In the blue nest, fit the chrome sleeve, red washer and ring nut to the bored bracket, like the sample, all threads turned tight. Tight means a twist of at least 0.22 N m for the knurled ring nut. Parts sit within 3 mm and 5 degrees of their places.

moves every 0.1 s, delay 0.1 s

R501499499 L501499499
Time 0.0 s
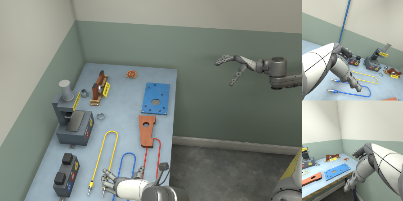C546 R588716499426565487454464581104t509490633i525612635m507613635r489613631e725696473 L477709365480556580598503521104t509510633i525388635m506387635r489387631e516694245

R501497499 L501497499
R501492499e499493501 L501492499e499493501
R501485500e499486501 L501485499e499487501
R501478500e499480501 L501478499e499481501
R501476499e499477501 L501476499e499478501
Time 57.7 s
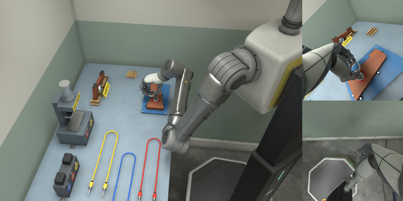C546 R681821502443569456541570558104t509490633i525612635m506613635r489613631e746700476 L502755507500600500594500467037t514476634i525424635m506422635r489428631e526738418

L513507492500499499500t500486497
L508509495t500486497
L503510498t500486497
L500509499t500486497
L499508499t500486497
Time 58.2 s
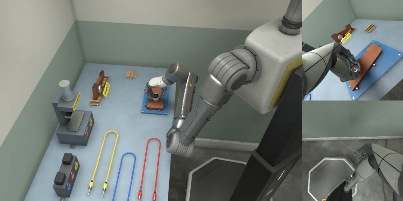C546 R681821502442569457541570558104t509490633i525612635m506613635r489613631e746700476 L507758505500600500595500467037t514476634i525424635m506422635r489428631e530740414

L499505499500509500500t500486497e490495488
L500502499500523500500t500486497e476487475
L500500498500538500500t500486497
L500500498501550500500t500486497e449463455
L500501498501557499500t500486497
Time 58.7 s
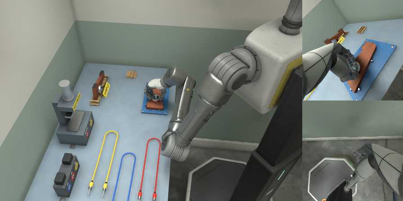C546 R681821502442569456541570558104t509490633i525612635m506613635r489613631e746700476 L507761505500600499586500449037t514476634i525424635m506422635r489428631e522735406

L500500497500559499500t500486497
L500500498500560499500t500486497
L500501498500560498500t500486497
L500501498500558498500t500486497
L499500498500556498500t500486497
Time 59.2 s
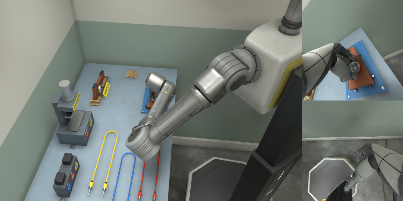C546 R681821502442569457541570558104t509490633i525612635m506613635r489613631e746700476 L507761504499600499492499400037t514476634i525424635m506423635r489428631e490705394

L498501498500555498500t500486497i499508499e460439543
L498501498499555498500t500486497
L499500498499556499500t500486497
L499500499500558499500t500487497i499510498m500506498
L499500499499559499500t500487498
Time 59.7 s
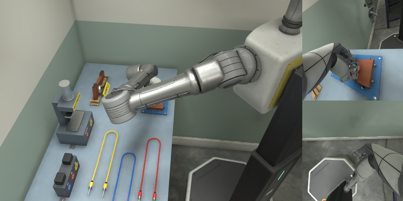C546 R681821502442569456541570558104t509490633i525612635m506613635r489613631e746700476 L507761504499600500413499451037t514475634i525423636m506422635r489428631e472679414

L500500499499559499500t500487498
L500500500499557500500t500487498i499509498
L500500499499550500500t500486497
L500500499499538500500t500486497
L500500499499520500500t500486497
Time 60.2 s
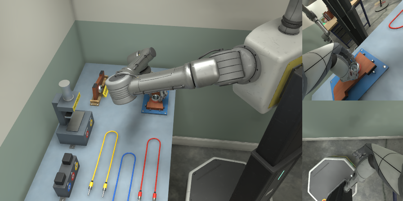C546 R681821502443569456541570558104t509490633i525612635m506613635r489613631e746700476 L506761504500600501410500545037t514476634i525424635m506422635r489428631e473682438

L500500499499507501500t500486497
Lt499486497
Lt499486497
Lt500492498i499505499m500503499
L501500499500502500500t500499500i500501500m500501500
